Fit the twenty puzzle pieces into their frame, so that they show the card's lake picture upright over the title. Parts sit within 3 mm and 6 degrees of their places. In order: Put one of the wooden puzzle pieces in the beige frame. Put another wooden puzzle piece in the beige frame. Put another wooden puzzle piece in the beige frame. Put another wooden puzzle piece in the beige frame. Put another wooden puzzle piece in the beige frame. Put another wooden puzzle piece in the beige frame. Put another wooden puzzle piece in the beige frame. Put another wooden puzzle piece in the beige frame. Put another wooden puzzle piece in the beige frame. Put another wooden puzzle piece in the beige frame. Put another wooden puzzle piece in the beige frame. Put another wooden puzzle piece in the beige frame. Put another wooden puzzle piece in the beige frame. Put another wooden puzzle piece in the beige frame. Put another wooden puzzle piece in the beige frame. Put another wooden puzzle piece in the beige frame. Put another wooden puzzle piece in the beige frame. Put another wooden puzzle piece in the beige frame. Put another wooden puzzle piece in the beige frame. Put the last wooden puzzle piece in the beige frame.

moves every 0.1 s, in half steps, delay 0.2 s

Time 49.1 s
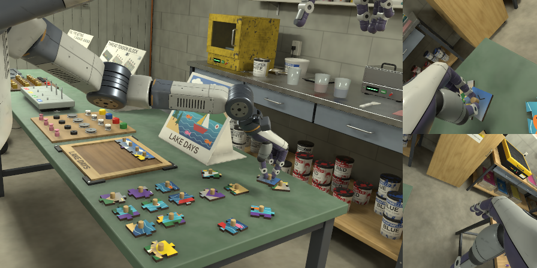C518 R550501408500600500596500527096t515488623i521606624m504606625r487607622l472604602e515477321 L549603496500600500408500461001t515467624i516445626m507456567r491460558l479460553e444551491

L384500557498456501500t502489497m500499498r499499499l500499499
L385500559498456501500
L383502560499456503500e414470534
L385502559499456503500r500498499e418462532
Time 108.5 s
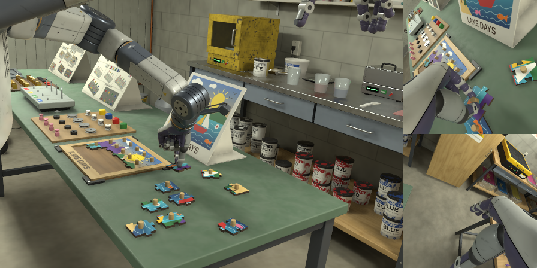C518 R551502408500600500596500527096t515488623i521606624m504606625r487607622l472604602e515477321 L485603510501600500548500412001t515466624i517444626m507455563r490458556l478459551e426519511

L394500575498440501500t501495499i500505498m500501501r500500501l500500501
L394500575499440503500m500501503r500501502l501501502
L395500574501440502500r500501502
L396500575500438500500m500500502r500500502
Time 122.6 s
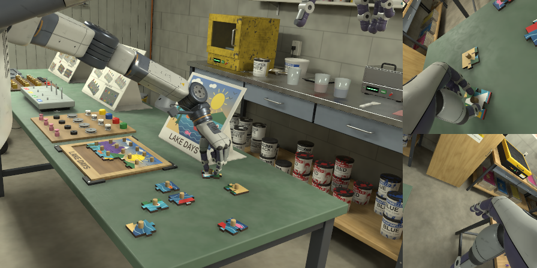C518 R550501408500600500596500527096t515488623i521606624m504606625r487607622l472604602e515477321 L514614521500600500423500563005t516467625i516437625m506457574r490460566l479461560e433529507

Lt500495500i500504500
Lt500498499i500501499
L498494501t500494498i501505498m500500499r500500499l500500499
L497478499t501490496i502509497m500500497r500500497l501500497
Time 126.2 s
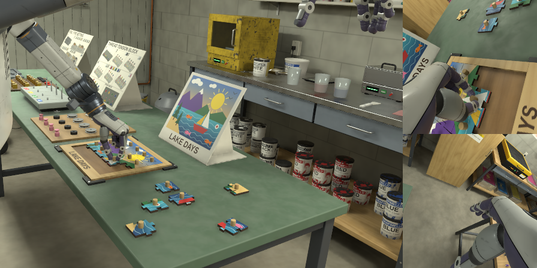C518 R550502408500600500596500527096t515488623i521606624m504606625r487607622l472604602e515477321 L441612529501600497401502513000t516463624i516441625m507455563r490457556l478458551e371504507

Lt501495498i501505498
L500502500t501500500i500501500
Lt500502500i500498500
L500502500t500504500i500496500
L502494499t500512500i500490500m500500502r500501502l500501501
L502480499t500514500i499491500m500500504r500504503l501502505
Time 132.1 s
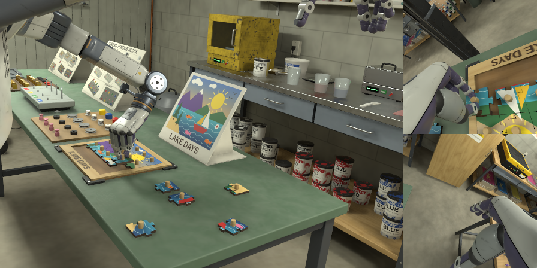C518 R550502408500600500596500527096t515488623i521606624m504606625r487607622l472604602e515477321 L448607518500600499562501579001t515466624i516445626m507455563r490458556l479458551e402520513

L500506500t501495499i501506498m500500501r500500501l500500501
Lm500501502l500501502
Li501506498m500501503r500500502
hold
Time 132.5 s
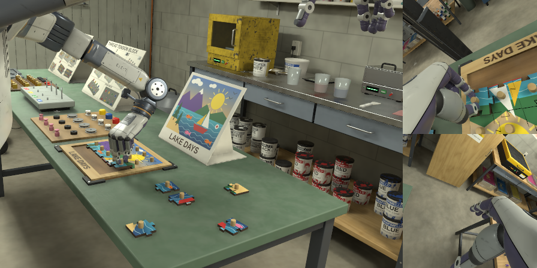C518 R551502408500600500596500527096t515488623i521606624m504606625r487607622l472604602e515477321 L448610518500600499563501578002t515467624i516444626m507455563r490458557l478458551e403521513

L502500499502494503500
L502500496506484505500
L502502496506484505500
L501504497
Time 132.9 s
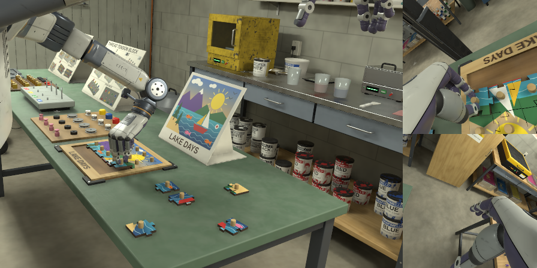C518 R550502408500600500596500527096t515488623i521606624m504606625r487607622l472604602e515477321 L448610519499600500562501578002t515467625i516444626m507456566r490458559l478459553e403521513

L500506500
L500506500
L500508500
L500510500
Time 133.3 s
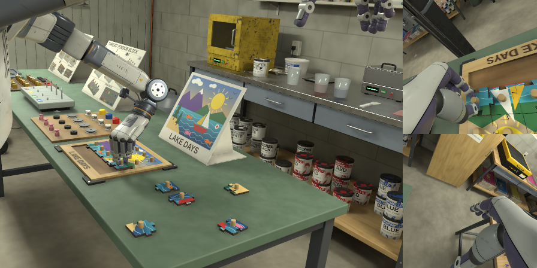C518 R550502408500600500596500527096t515488623i521606624m504606625r487607622l472604602e515477321 L448610518496600502556500583002t515467625i516444626m507456566r490458559l478459553e403521513

L501508502
hold
hold
hold
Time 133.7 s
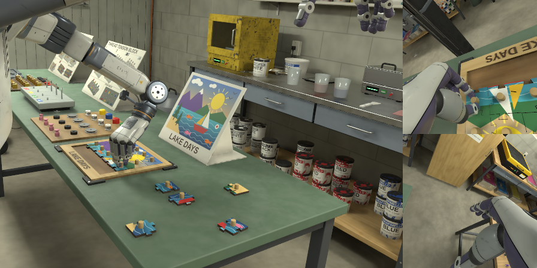C518 R550502408500600500596500527096t515488623i521606624m504606625r487607622l472604602e515477321 L449612518496600502556500583002t515467625i516444626m507456566r490458559l478459553e404522513

hold
L500500500t501495499i501504499r500501501
L500502500t500498500i500501500r500500501
Lt500501500i500499500r500499500
L500500500t500504500i499497500r500499499
L502488499t500505500i499495500
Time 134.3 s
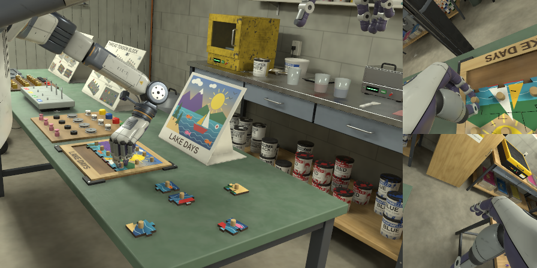C518 R550502408500600500596500527096t515488623i521606624m504606625r487607622l472604602e515477321 L449612518496600502556500583002t515467625i516444626m507456566r490458559l478459553e404522513

L506472498499496498500t500511499i499486499m500501503r500502503l500500502
L525458495499484498500t500506499i499489499m500502504r500502504
L549456486499470498500t500503500m500501504r499500503
L580466479499452498500i500499500m500501503r500500503l500500502
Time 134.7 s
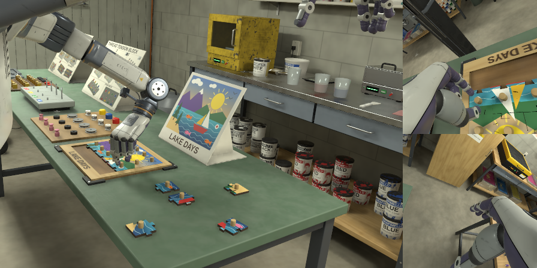C518 R551502408500600500596500527096t515488623i521606624m504606625r487607622l472604602e515477321 L449609518497600502555500584015t515475624i515434625m507457568r490459560l478459554e403521513

L601482475499438498500m500500502r500500502
L616494472499432498500m500500502r500500502l500500502
L616498472499430498500r500500502
L613500471501430497500m500499502l500500501
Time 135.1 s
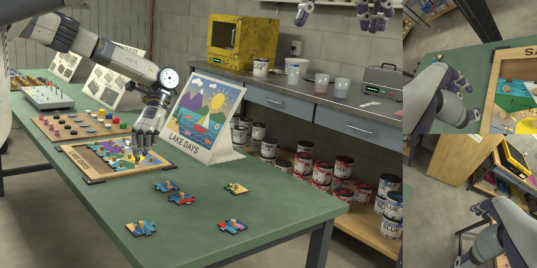C518 R551502408500600500596500527096t515488623i521606624m504606625r487607622l472604602e515477321 L469603513497600500516500599017t515476625i515431625m507458572r490459564l478459557e409523513

L613500471501430497500r500501501
L615500470501430497500
L615500470501430497500l501502502
L616502472502428496500
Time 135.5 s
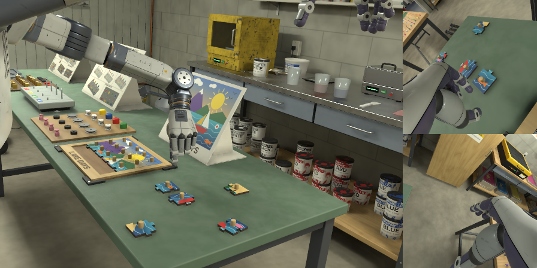C518 R550501408500600500596500527096t515488623i521606624m504606625r487607622l472604602e515477321 L492603508498600499468500595017t515476625i515431625m507457574r490460566l478459558e417527511

L616502472502430496500l501501501
L613504471503430498500e544500490
L611506471502432499500
L592516476501444497500
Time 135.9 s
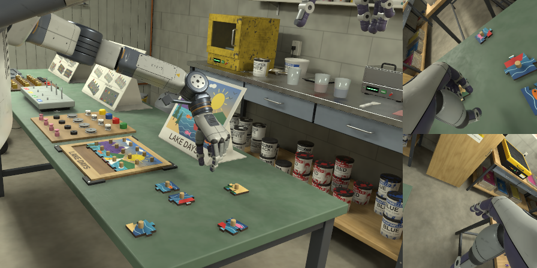C518 R550502408500600500596500527096t515488623i521606624m504606625r487607622l472604602e515477321 L516603502499600499427500568017t515476625i515431625m507457574r490460566l479461559e425529509

L571526481501456497500
L539528490503474498500
L517522496
L503512501502498499500
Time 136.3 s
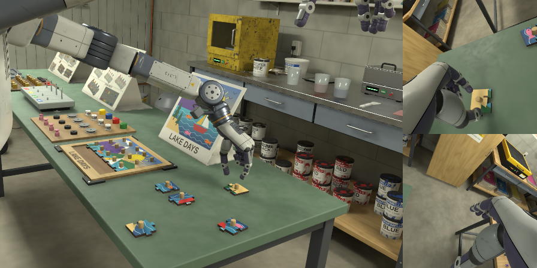C518 R551502408500600500596500527096t515488623i521606624m504606625r487607622l472604602e515477321 L531607498500600499409500542017t515476625i515431625m507457574r490460566l479461559e434530506

L500506500
hold
hold
L500512500t501494500i500504501
L500522500
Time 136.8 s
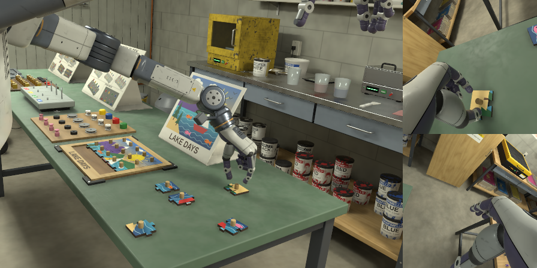C518 R550502408500600500596500527096t515488623i521606624m504606625r487607622l472604602e515477321 L531609498500600500409500542017t515476625i515431625m507457574r490460566l479461559e435531505

L500526500t500494500i500505500
L500522500t499495500i500507500
L500514500t499495500i500507500
Lt500495500i501507500
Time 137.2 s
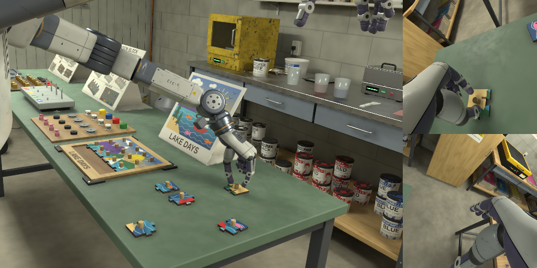C518 R550502408500600500596500527096t515488623i521606624m504606625r487607622l472604602e515477321 L531613498500600500409500542008t515470625i515435626m507457574r490460566l479461559e436533504

Lt500495500i501508500
Lt500500499i501508499
L500504500t501496499i501506498
Lt501491498i501508497m500500499r500500499l500500499
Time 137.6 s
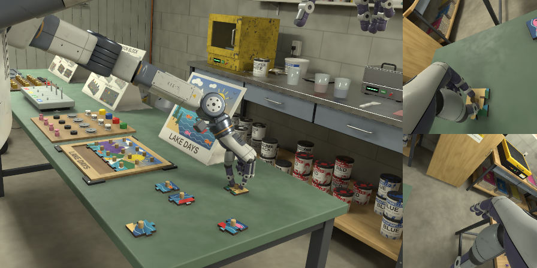C518 R550501407500600500596500527096t515488623i521606624m504606625r487607622l472604602e515477321 L532613498500600500409500542001t514466625i516442627m507457574r490460566l479461559e436534504

Lt502485496i502510496m500500497r500500497l500500497
L498494501t502484495i502512496l501500497
L498478501m500500497r500500497
L487460506500510500500t501489497i502511496m500500497r500500497l501499498
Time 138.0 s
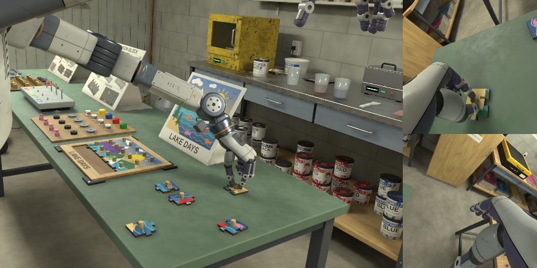C518 R550501408500600500596500527096t515488623i521606624m504606625r487607622l472604602e515477321 L531613498500600500409500542001t515466625i516444626m507457573r490460565l479461558e436534504

L469448514500524500500t500493498i501508497m500500497l500500498
L441454528500542500500t500494498i501507497m500500497r500500497l500500498
L419470538500560500500t501492498i501508498m500500497r500499498l500499498
L404488544498570501500t502491497i502509497
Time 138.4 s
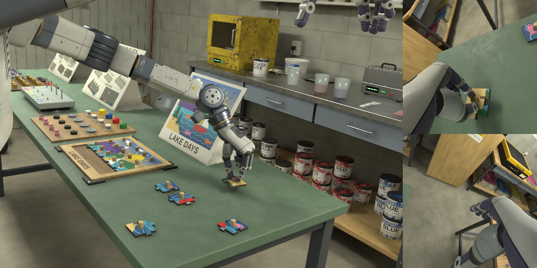C518 R551502408500600500596500527096t515488623i521606624m504606625r487607622l472604602e515477321 L529607500500600500412500548000t515465625i516443626m507457569r490460561l479460555e433530506

L401496546498574501500t502490497i502511497m500499498r500499498l500499499
L399500547498576501500t502489497i502512496m500499498l500499498
L399500547498576501500t502487496m500499498r500499498
L397500548498576501500i502513495m500499498
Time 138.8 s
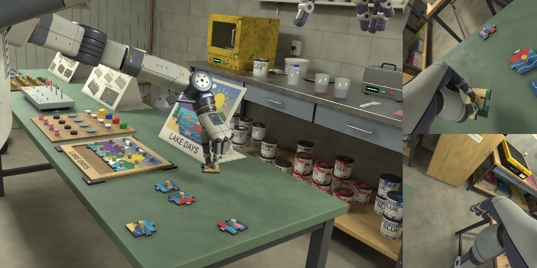C518 R550502408500600500596500527096t515488623i521606624m504606625r487607622l472604602e515477321 L508603509500600500448500585001t515465625i516444626m507456565r490459558l479459553e425529509

L396502546498576501500r499499499
L398502545501576502500r499499499
L397502548501576502500
L397500548499574503500
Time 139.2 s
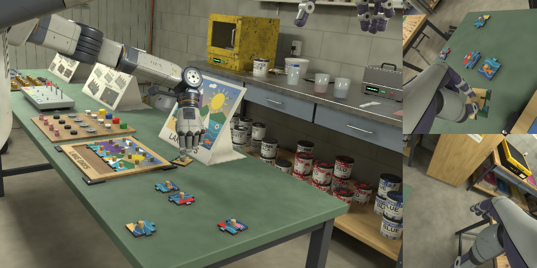C518 R550502408500600500596500527096t515488623i521606624m504606625r487607622l472604602e515477321 L487603518501600500498500600001t515465625i517444626m507455563r490458557l478459551e422528510

L397500548499576503500
L397500548499576503500
L399502547501576502500
L396502546501576502500
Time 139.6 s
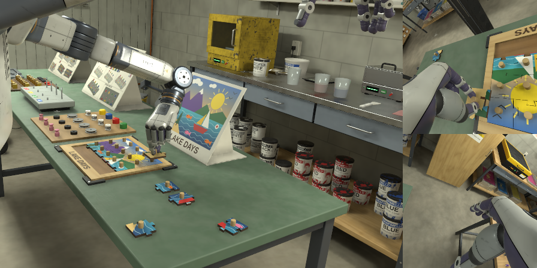C518 R551502408500600500596500527096t515488623i521606624m504606625r487607622l472604602e515477321 L469603526501600500542500591001t515465625i517444626m507455563r490458556l478459551e418526511

L396500546501576502500
L399500547501574502500
L399500547501574502500
L401500546501574502500
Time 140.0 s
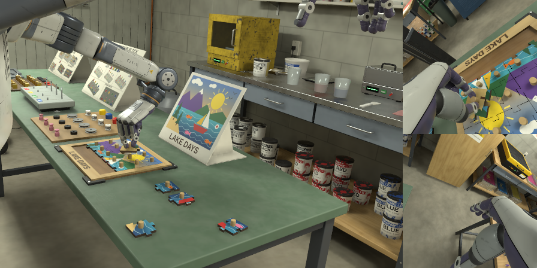C518 R551502408500600500596500527096t515488623i521606624m504606625r487607622l472604602e515477321 L449603535500600500582500557001t515465625i517444626m507455563r490458556l478459551e407521513

L399500544501574502500
L401500546500574500500
L399504544500572500500
L415512538501562502500
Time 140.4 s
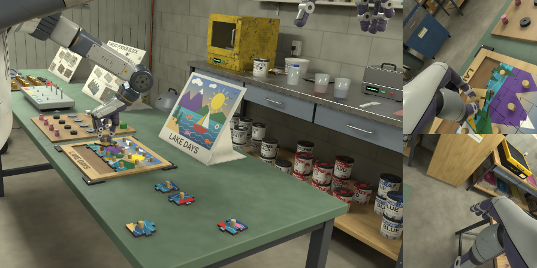C518 R551502408500600500596500527096t515488623i521606624m504606625r487607622l472604602e515477321 L426603545500600500600500502001t515465625i517444626m507455563r490458556l478459551e388510513

L439524527501546502500
L464530518500528500500
L484528508500512500500
L497520502
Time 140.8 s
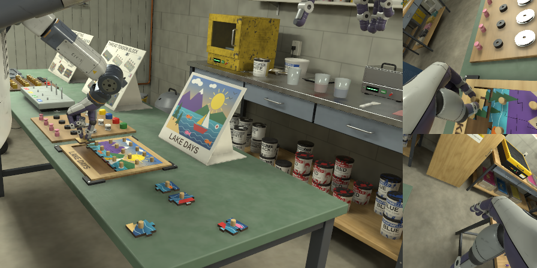C518 R550501408500600500596500527096t515488623i521606624m504606625r487607622l472604602e515477321 L411605552499600500594501465001t515465625i517444626m507455563r490458556l478459551e381504511

Lt503490497i501508497r500499499
L500502500t502493498i500505498m500501501r500500501
Li500506498m500501502l500500501
Lm500501502r500501502l500501502
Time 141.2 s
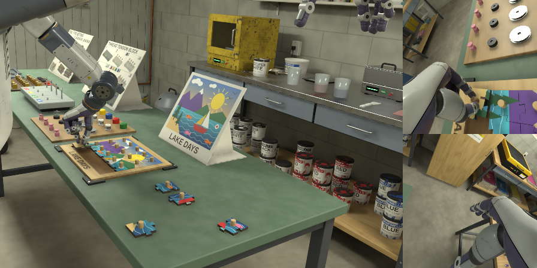C518 R551502408500600500596500527096t515488623i521606624m504606625r487607622l472604602e515477321 L409610553499600500592501460001t515465625i516443626m507455563r490457556l478459551e381505511

Lm500500502
L501500497503494501500
L501500494504488499500
L501502494503490501500
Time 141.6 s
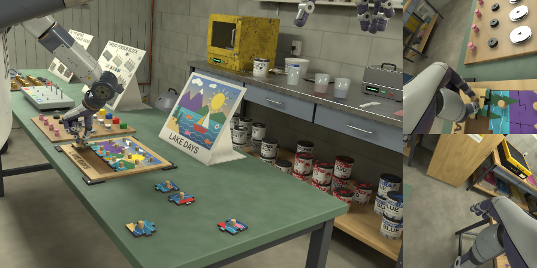C518 R550502408500600500596500527096t515488623i521606624m504606625r487607622l472604602e515477321 L409610553499600500592501461001t515465624i516443626m507456565r490458558l478459553e382505511

L501504497
L500506500
L500508500
L500508500
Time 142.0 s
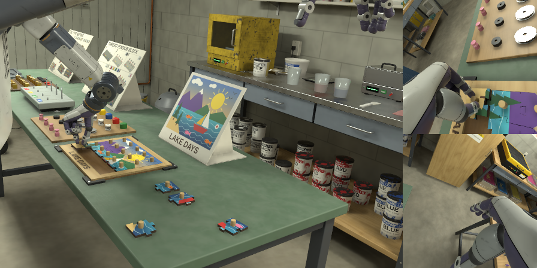C518 R550502408500600500596500527096t515488623i521606624m504606625r487607622l472604602e515477321 L409610552499600502594502466001t515465624i516443626m507456566r490458558l478460553e382506512

L500508500
hold
hold
hold
